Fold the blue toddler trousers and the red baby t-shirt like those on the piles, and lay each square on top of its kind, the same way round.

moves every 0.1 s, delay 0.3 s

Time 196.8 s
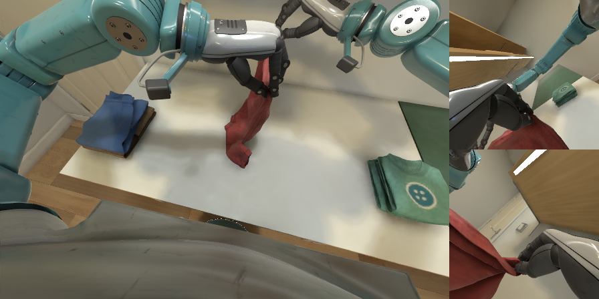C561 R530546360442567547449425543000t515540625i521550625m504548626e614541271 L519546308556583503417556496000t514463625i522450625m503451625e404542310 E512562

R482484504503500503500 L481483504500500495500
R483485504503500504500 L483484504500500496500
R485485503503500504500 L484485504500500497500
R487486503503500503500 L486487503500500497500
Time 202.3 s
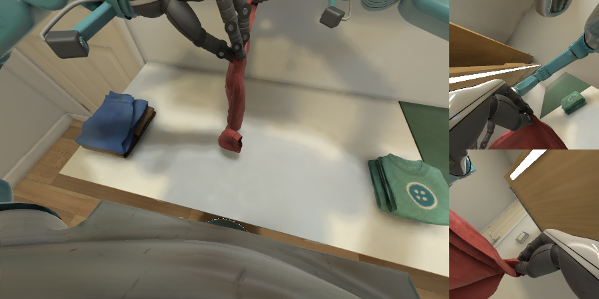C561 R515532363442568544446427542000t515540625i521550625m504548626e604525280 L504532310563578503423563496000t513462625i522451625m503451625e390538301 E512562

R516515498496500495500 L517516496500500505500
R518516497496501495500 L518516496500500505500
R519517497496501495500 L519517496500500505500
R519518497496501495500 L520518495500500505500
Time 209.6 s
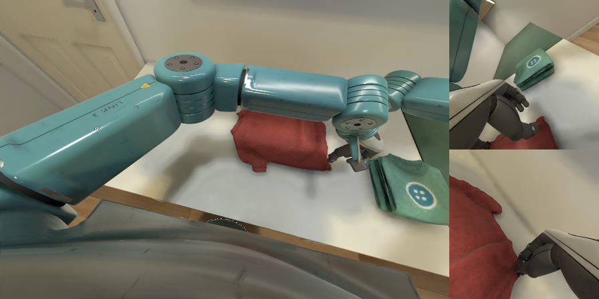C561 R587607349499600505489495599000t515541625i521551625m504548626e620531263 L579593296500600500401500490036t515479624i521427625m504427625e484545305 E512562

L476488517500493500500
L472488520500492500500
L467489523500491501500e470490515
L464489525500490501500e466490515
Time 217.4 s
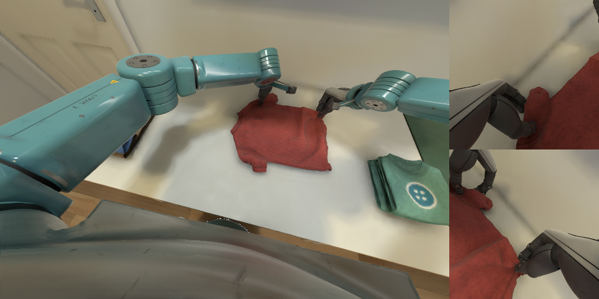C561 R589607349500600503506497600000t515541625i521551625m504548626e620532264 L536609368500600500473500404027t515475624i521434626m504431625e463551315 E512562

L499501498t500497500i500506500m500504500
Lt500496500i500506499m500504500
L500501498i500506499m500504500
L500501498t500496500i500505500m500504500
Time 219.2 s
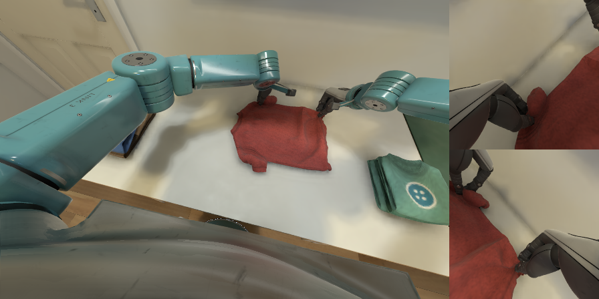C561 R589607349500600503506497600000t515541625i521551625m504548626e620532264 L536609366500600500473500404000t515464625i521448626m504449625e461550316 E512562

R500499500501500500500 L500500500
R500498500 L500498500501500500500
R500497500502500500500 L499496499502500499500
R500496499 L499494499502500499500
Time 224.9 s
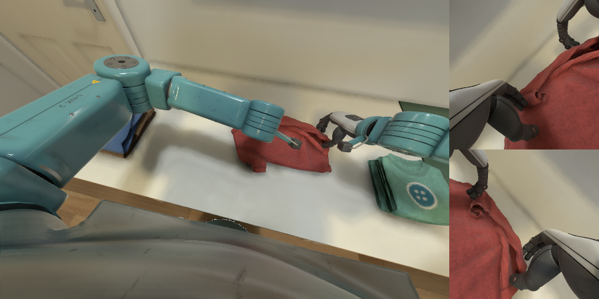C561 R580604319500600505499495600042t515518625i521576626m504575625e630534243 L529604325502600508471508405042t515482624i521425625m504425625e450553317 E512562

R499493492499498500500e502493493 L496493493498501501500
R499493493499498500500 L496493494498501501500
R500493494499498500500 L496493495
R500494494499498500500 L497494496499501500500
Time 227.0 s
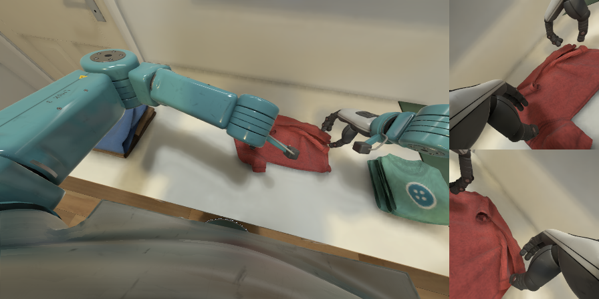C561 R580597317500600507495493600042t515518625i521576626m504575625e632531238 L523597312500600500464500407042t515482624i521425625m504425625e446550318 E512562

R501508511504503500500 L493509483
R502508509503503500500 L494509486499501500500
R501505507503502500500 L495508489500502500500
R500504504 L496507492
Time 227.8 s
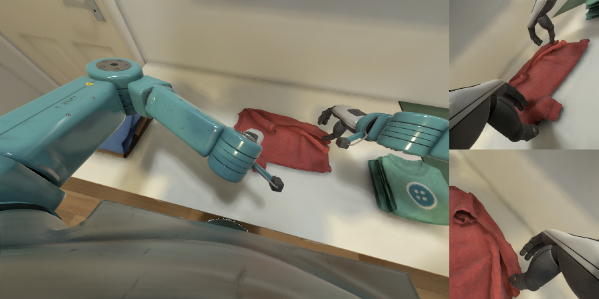C561 R582601325500599516502484599042t515518625i521576626m504575625e630535244 L517602301500600501460501408042t515482624i521425625m504425625e445554317 E512562

hold
R500502500 L501503501
R500504500 L501505501
R500506500 L500507501
R499507499 L500509501
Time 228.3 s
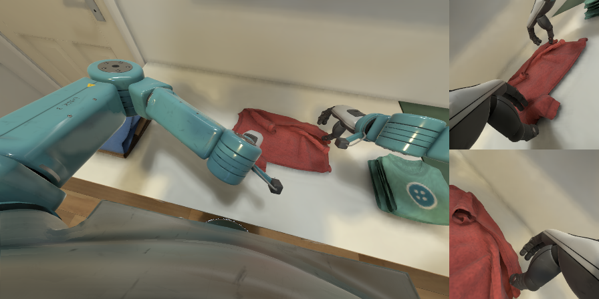C561 R582602326500598517502483598042t515518625i521576626m504575625e630535244 L517602300500600500460500408042t515482624i521425625m504425625e446555317 E512562

R499508499 L500510501
R499508500 L501509501
R500507500 L501508502
R500505500 L500506501
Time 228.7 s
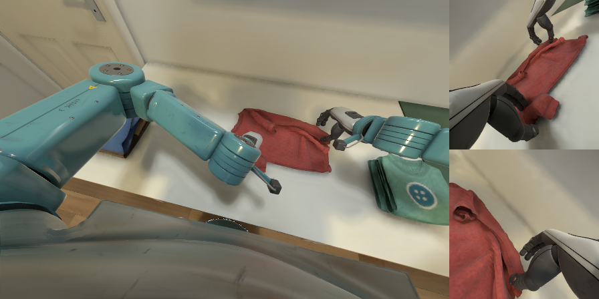C561 R582604326500598517502483598042t515518625i521576626m504575625e630536244 L517605300500600501460501408042t515482624i521425625m504425625e445556317 E512562

L500503500
R500501500 L500501500
hold
hold
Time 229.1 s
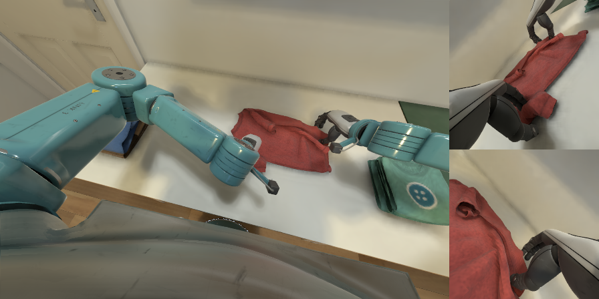C561 R581607326500598517502483598042t515518625i521576626m504575625e630538245 L517609301500600500460500408042t515482624i521425625m504425625e445558316 E512562

R500501502 L501500501t500496500i500502500m500503500
R501501504e498496505 L501501502t500494500i500504500m500505500
R501501506e498496506 L501501503m500505500
R502501507 L501501503t500495500i500504500m500505500
R502501508 Lt500496500i500504500m500505500
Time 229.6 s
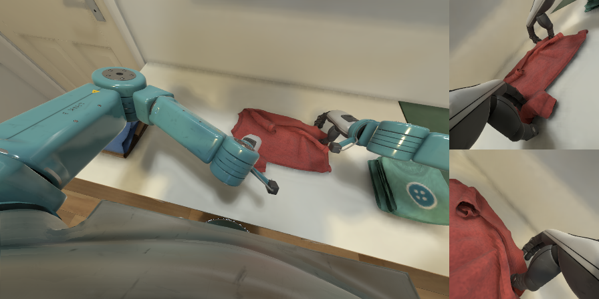C561 R581607326500599517502483598042t515518625i521576626m504575625e630538245 L518609301500600501460501408039t515480624i521426625m504427625e445558316 E512562

R502500509 L501501502t500496500i500504500m500505500
R501500509 L501501503t500496500i500504500m500505500
R502501510t500501500 L501501503t500496500i500504500m500505500
R502501510 L501501502t500496500i500504500m500505500
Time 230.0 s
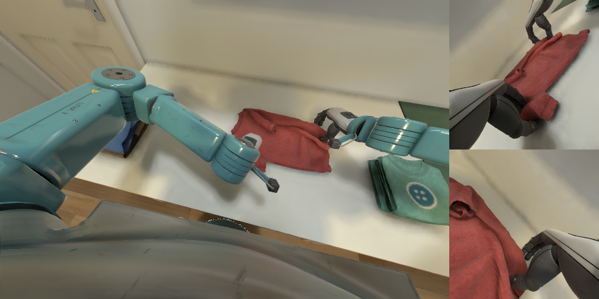C561 R582607329500599517502483599042t515518625i521576626m504575625e629537247 L518609302500600501460501408027t515474624i521431625m504433625e445558316 E512562

R502501510 L501501502t500496500i500504500m500505500
R501501509 L501501502t500495500i500504500m500505500
R501501509t500502499 L501501502t500495500i500504500m500505500e500496501
R501501508 L501501502t500495500i500504500m500505500
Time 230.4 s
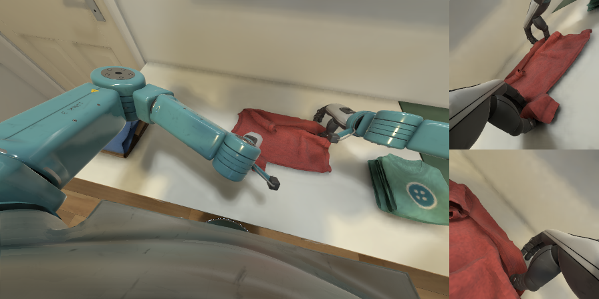C561 R583607333500599517502483599042t515518625i521576626m504575625e628537250 L519609303500600501460501408017t515469624i521436625m504439625e445558316 E512562

R502501507 L501501502t500495500i500504500m500505500
R501500506 L501501502t500495500i500504500m500505500
R501500506 L501502502t499495500i500504500m500505500
Rt499500501 L500502502t499494500i500504500m500505500
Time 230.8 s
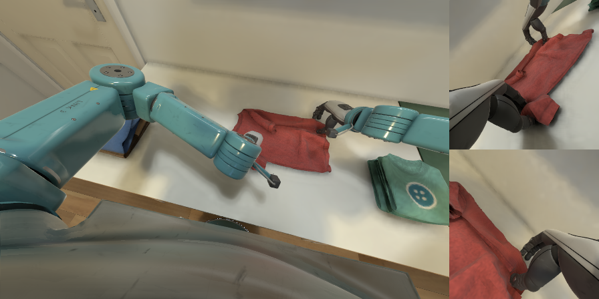C561 R583608337500599517502483599041t515519624i521576626m504575625e627537252 L519609304500600501460501408006t516464625i521440625m504444625e445557317 E512562

Rt499499501 Lt500492499i500505500m500506500
Lt500497499i500505500m500501500
Rt500499500 Li500506499m500500499
Li500507498
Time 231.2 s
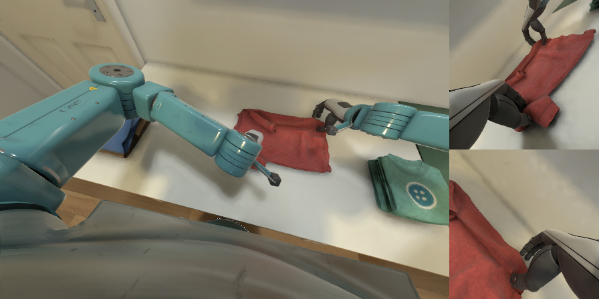C561 R583608338500599517502483598041t515519624i521576626m504575625e626537254 L519609305500600501460501408001t515462626i521444626m504448626e445557317 E512562

Lt500494498i500504499m500502499
Lt501480493i499510496m500506497
R500499500t500498500 Lt503468486i498518491m501510495
R500493500 Lt504462481i498523488m501513493
R500487499499500500500
R499485498498500500500
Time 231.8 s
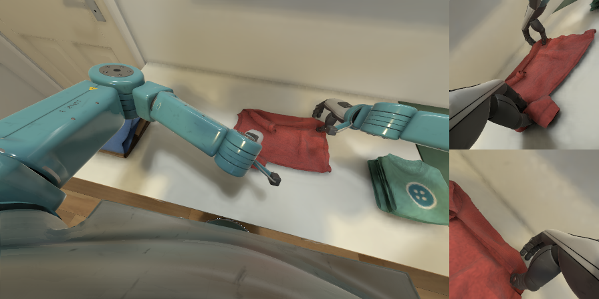C561 R583608338500599517502483598041t515519624i521576626m504575625e626537254 L519609305500600501460501408000t516463626i521447626m504449626e444557317 E512562

R499486496498500500500t500501500
R499487491498499500500
R498488486497497500500
R497490479496496500500
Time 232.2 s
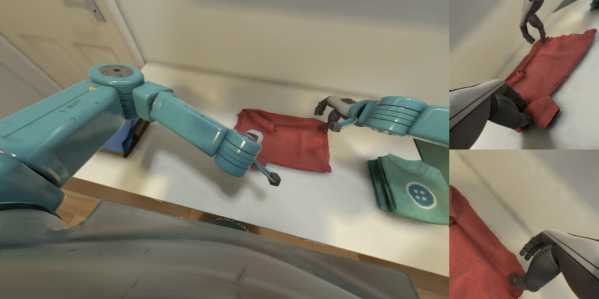C561 R583604338500599516502484599042t515518624i521576626m504575625e627534253 L519609305500600501460501408000t516462625i521448626m506449625e444557317 E512562

R496492474496495500500e506491483
R495495472496494500500
R495498472496494500500
R495500471495494500500
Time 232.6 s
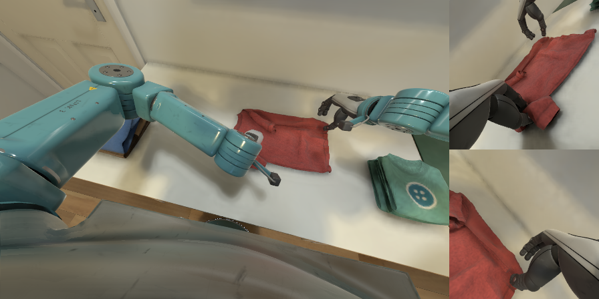C561 R583598332500599512499488599042t515519624i521576626m504575625e628531248 L519609305500600501460501408000t515462625i521448626m507449625e444557317 E512562

R495500470495494500500
R494501470496494499500
R494502471496495499500
R495502473497495500500
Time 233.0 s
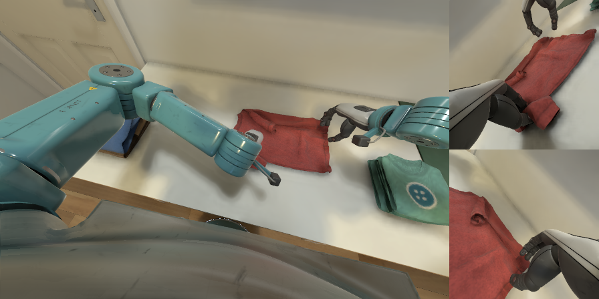C561 R580597319499600506490494599042t515519624i521576626m504575625e631530240 L519609305500600501460501408000t515462625i521448626m507449625e444557317 E512562

R495502475498496500500
R495504477499496500500
R495507480499497500500
R496508483499497500500
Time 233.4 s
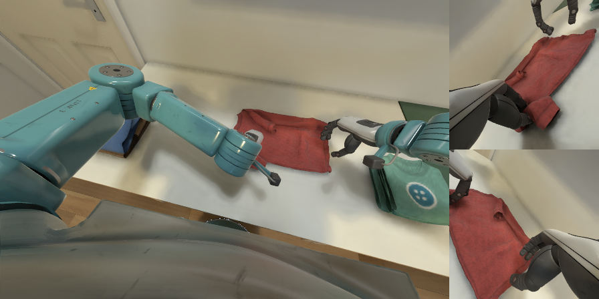C561 R578597307500600501482499598042t515519624i521576626m504575625e633531232 L519609305500600501460501408000t515462625i521448626m507449625e444557317 E512562

R497510485
R497511486500498500500
R498510488500498500500
R498506492
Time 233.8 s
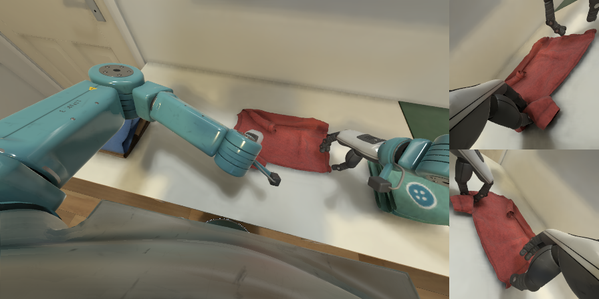C561 R576600298500600500478500597042t515519624i521576626m504575625e634534225 L519609305500600501460501408000t515462625i521448626m507449625e444557317 E512562

hold
hold
hold
R500502500
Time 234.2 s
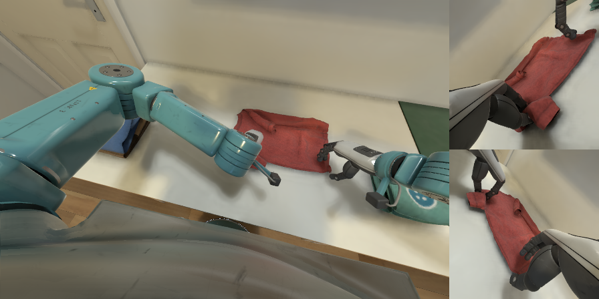C561 R575603293500600500475500597042t515519624i521576626m504575625e634535222 L519609305500600501460501408000t515462625i521448626m507449625e444557317 E512562

R500504500
R500506499
R500507498
R500508498
R500508498
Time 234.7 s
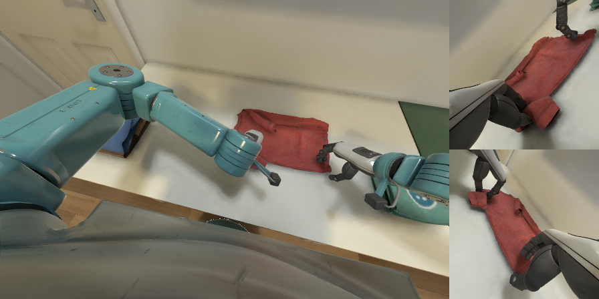C561 R575604293500600500475500597042t515519624i521576626m504575625e634536222 L519609305500600501460501408000t515462625i521448626m507449625e444557317 E512562

R500507499
R500505499
hold
hold
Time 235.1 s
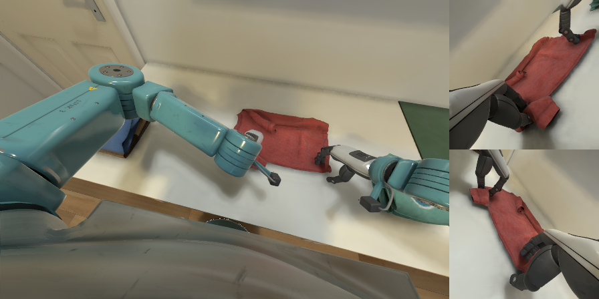C561 R575607292500600500475500597042t515519624i521576626m504575625e634536222 L519609305500600501460501408000t515462625i521448626m507449625e444557317 E512562

hold
R499501501t500505500i500494500m500495500
R499501502
R500500503i500494500m500495500
R500500503t500504500i500494500m500495500
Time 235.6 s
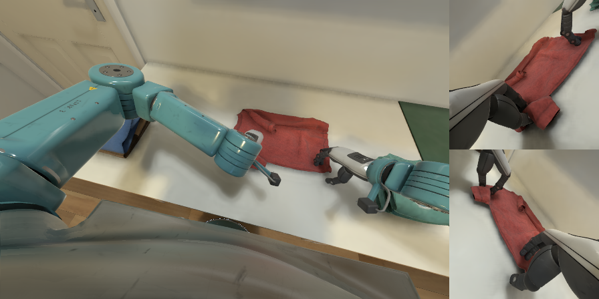C561 R575609292500600500475500597042t515519624i521576626m504575625e634537223 L519609305500600501460501408000t515462625i521448626m507449625e444557317 E512562

R500501503i500494500m500495500
R499501503t500504500i500494500m500495500
R500501503t500504500i500494500m500495500
R500501502t500504500i500493499m500495500
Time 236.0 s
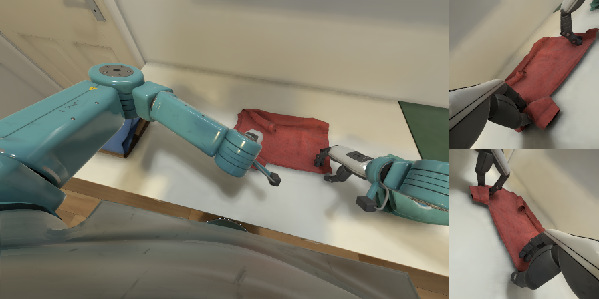C561 R575609293500600500475500597030t515524624i521569626m504569625e634537224 L519609305500600501460501408000t515462625i521448626m507449625e444557317 E512562

R500501502t500504500i500493499m500495500
R500501503t500504500i500494500m500495500
R500501503t500504500i500495500m500495500
R500501503t500504500i500495500m500495500
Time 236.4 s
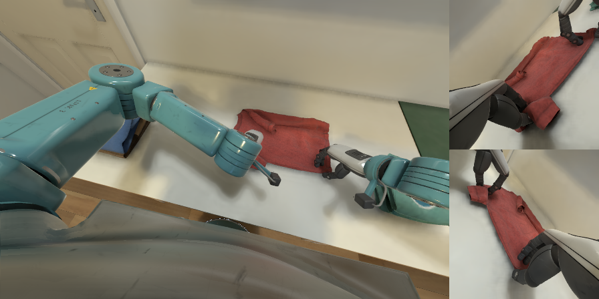C561 R575609294500600500475500597019t515528624i521561626m505562625e634536225 L519609305500600501460501408000t516462625i521448626m507449625e444557317 E512562

R500501502t500505500i500494500m500495500
R500501502t500505500i500494500m500495500
R500501503t500505500i500494499m500495500
R500501503t500506500m500495500
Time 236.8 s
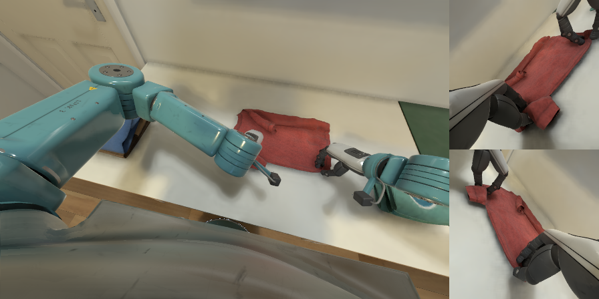C561 R575609295500600500475500597008t515533624i521555626m505556625e634536227 L519609305500600501460501408000t516462625i521448626m507449625e444557317 E512562

Rt500502500i500496499m500495500
Rt500510497i499494498m500498499
Rt502524491i498485493m500493496
Rt504535484i496478489m500490494
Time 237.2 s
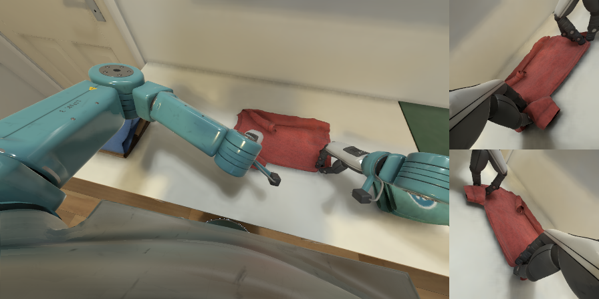C561 R575609296500600500475500597000t515535625i522550626m505551626e634536228 L519609305500600501460501408000t516462625i521448626m507449625e444557317 E512562

Rt505537482i497475487m501489494
hold
Rt504537482m502493496
hold
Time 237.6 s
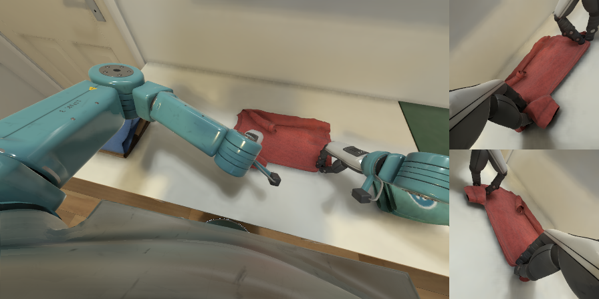C561 R575609296500600500475500597000t514536625i520550625m503548624e634536228 L519609305500600501460501408000t516462625i521448626m507449625e444557317 E512562

Rm502492496
Rt506538482i496478488 L500500499499500501500
R500498501499500500500m501490495 L500498500
R500496501498500500500 L500496501499500501500
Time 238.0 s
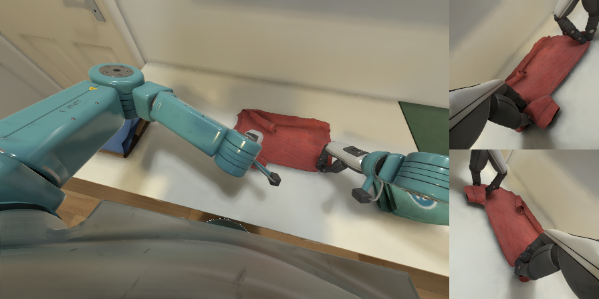C561 R575609296500600500475500597000t514538625i521545624m503546624e633536228 L519609305500600501460501408000t516462625i521448626m507449625e444557317 E512562

R500495501498501500500 L500494502498500500500
R500494501498501499500 L500493502498500500500
R501493501497501499500 L500493502498499501500
R501492502496502499500 L501492503497499502500
